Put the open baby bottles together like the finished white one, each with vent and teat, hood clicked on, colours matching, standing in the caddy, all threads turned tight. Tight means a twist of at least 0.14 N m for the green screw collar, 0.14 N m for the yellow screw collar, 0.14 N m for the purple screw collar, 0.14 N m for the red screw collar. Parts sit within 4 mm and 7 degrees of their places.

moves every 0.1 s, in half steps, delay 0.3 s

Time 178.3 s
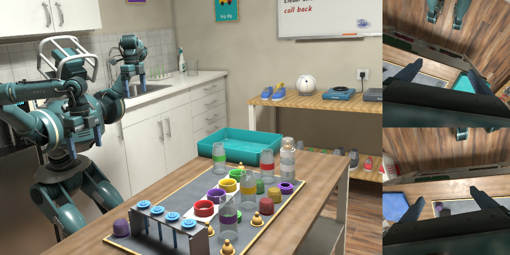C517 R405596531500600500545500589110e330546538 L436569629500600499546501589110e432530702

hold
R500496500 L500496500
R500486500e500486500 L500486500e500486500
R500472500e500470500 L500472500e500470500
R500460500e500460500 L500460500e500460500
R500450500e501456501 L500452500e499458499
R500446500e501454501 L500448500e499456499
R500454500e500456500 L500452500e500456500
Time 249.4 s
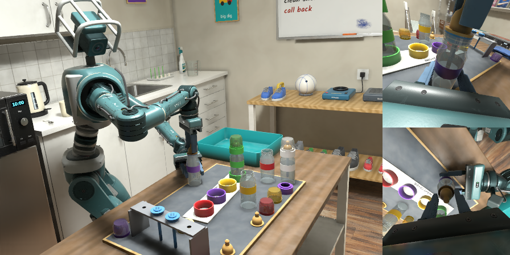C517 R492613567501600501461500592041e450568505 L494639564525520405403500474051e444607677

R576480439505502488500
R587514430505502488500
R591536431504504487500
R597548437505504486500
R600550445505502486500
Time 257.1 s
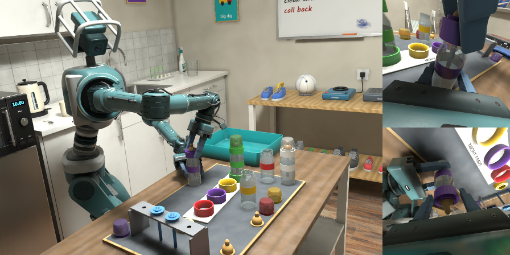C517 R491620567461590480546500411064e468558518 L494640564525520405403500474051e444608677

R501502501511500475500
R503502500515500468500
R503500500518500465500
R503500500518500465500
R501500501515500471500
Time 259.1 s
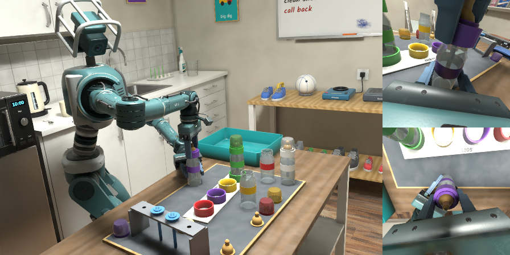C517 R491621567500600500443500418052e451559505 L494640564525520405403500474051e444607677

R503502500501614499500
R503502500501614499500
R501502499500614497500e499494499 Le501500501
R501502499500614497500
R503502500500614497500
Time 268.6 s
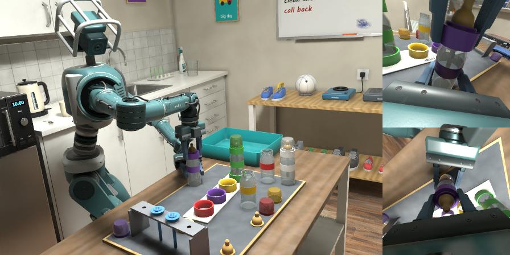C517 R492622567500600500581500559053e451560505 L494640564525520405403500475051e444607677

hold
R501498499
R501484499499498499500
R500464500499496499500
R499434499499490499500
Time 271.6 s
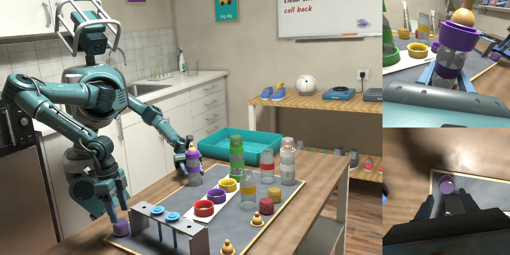C517 R436636490514599497523500597062e371537511 L494640564524520405403500475051e444607677

hold
R499514504e514492494
R498532509e532484485
R499546507e550484477
R500552503e547498475
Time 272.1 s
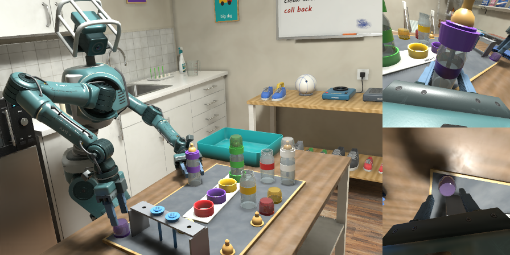C517 R436638490514599497523500597062e373536510 L494640564524520405403500475051e444607677

R500540500e530508481
R500522500500500500480
R500508500
hold
R500500500
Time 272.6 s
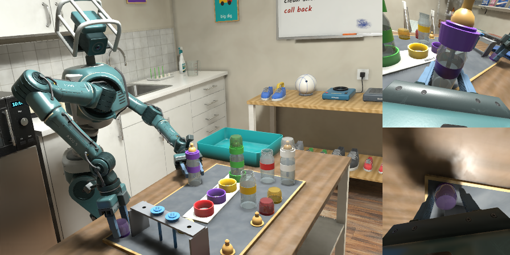C517 R435648491514599497523500597062e382535505 L494640564524520405403500475051e444607677

hold
hold
R500498500
R500486500500502500495
R503468505500504500500
R518446524500510500500
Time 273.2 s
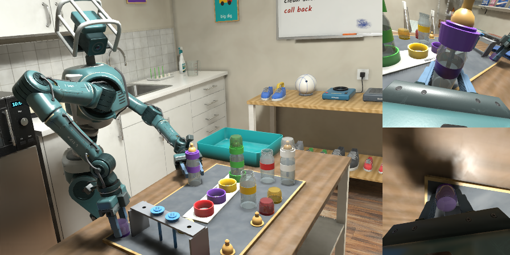C517 R436648491514599497523500597046e382536505 L494640564524520405403500475051e444607677

R537430546500514500500
R550430564499518499500
R557436575500520497500e509476508
R561442582501520499500e515492498
R564446584501522499500e528502487
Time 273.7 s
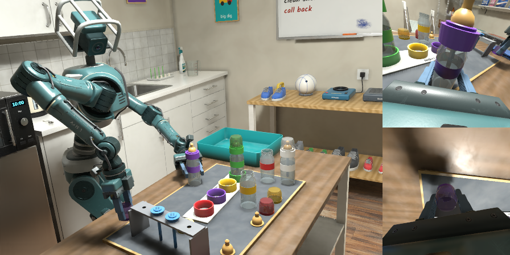C517 R442634500514599495533500594045e382527509 L494640564524520405403500475051e444607677

R566448586501522499500e540508479
R566446586501522499500e552514474
R566446586501522499500e565522470
R564448584501520499500e578532467
R564448587501520499500
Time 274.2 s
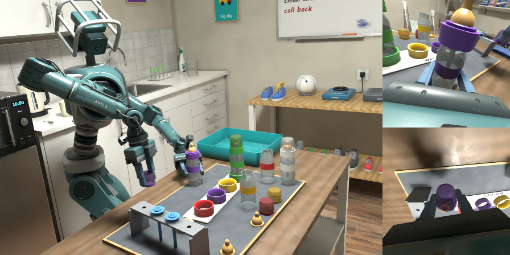C517 R459618522513599492550500586045e390527505 L494640564524520405403500475051e444607677

R564446587501522499500
R564448584503522500500
R561450582503520500500
R557458578503518500500
R551468572501518501500
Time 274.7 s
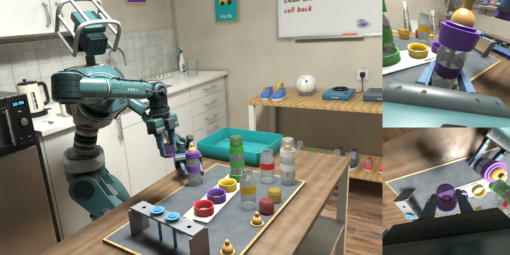C517 R477603547511599490567500574045e417540497 L494640564524520405403500475051e444607677

R549482565500516500500e632606554
R546506560500514500500e598558553
R537526549499514499500e565524542
R520536529499510499500e528510517
R508532512501506499500
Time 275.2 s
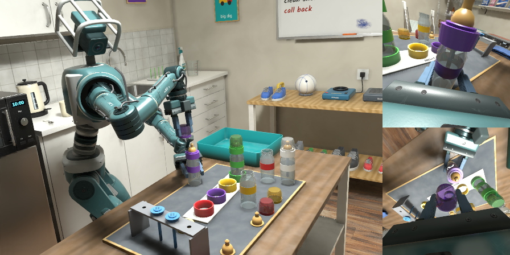C517 R489597563509599489577500564045e452567506 L494640564524520405403500475051e444607677

R501518501
hold
hold
R501512499
R504526498
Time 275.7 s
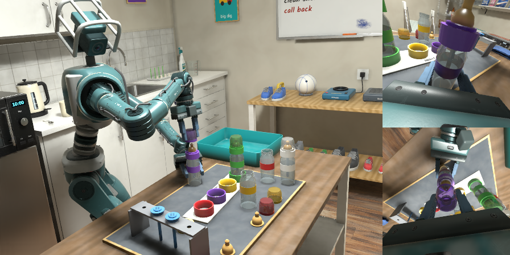C517 R492604567509599489580499560045e455569508 L494640564524520405403500475051e444607677

R501540499
R500546500
R500536500
R500526500
R500522500
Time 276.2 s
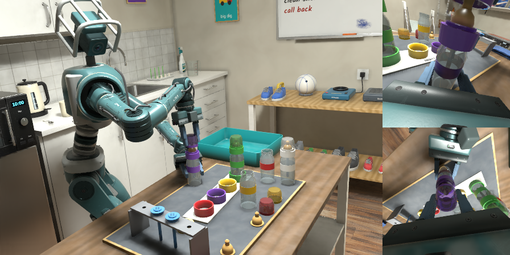C517 R492611567509599489580500560046e454570507 L494640564524520405403500475051e444607677

R500522500
R501528499
R501536499
R501536499499500501500
R501532499
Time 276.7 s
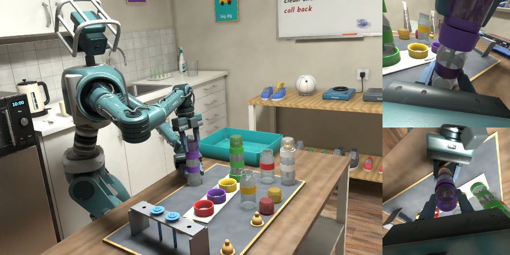C517 R492615567510599489580499560048e453571507 L494640564524520405403500475051e444607677

R503510500
R503494500
R501490501
R500490500
R499492501501500499504
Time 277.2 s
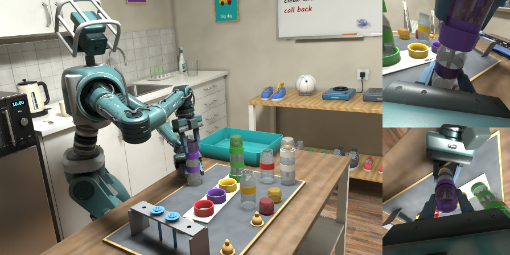C517 R492616567509599488580500560048e453572507 L494640564524520405403500475051e444607677

hold
hold
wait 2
L500500500500500500500
hold
hold
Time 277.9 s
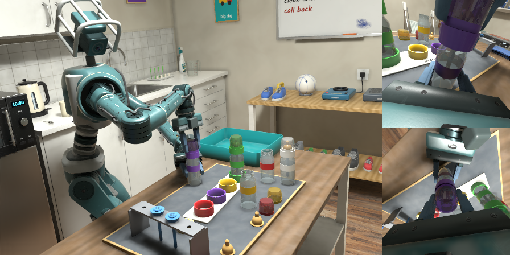C517 R492615567509599488580500560048e453571507 L494639564524520405403500475051e445607677

hold
L500500500
hold
hold
hold
hold
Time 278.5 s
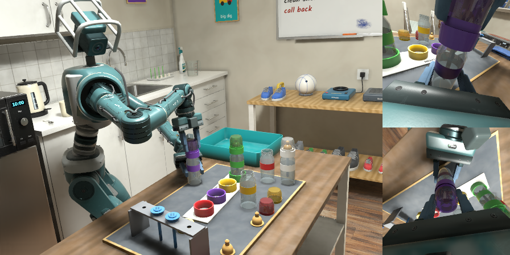C517 R492614567510599488580500560048e453571507 L494638564524520405403500475051e445606678

L500500500500500500510
L500500500500500500509
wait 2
R500492500 L500500500500500500520
R500474500
R500444500
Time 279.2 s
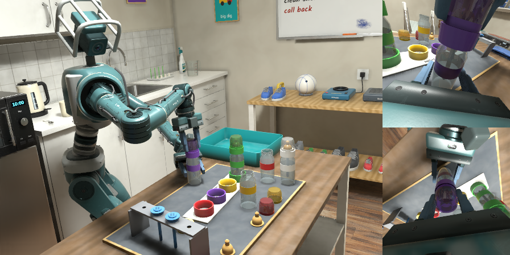C517 R492614567510599488580499560048e453571507 L494638564524520405403500475060e445606678

R500412500e519480509
R505400491e519466509
R513410474500500503500e506458500
R527442446
R542480417
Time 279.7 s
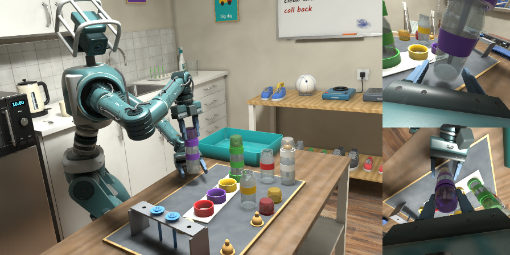C517 R493597566510599488580499560048e456567508 L494638564524520405403500475080e445606678

R550506397
R553516389499500499500
R552526394
R550538402
R536544427
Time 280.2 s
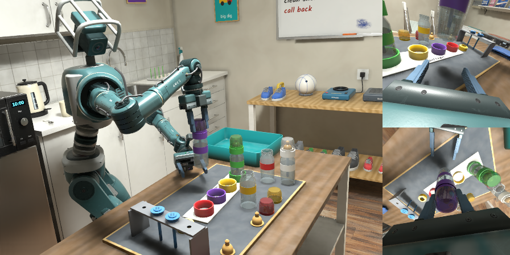C517 R504591544508599489580500560048e447561502 L494638564524520405403500475080e445606678

R519542461
R508532488
R503516497
hold
hold
